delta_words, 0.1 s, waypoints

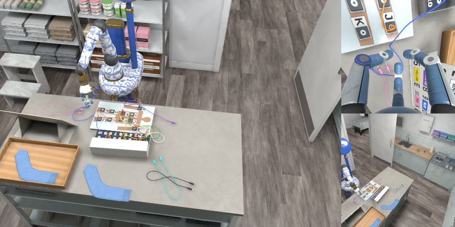R -557 1639 1475, 10 93 -36, -73 -17 -66, 24, tips 0 -20 146, 18 10 147, -17 10 147. Base. Camera 1796, 1 76 65, 100 -1 0

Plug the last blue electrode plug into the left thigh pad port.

R left 27 down 8 away 40 tipaway 10 cw 12 tipright 12 open 1t500499500i500500500m500500500 B500500500
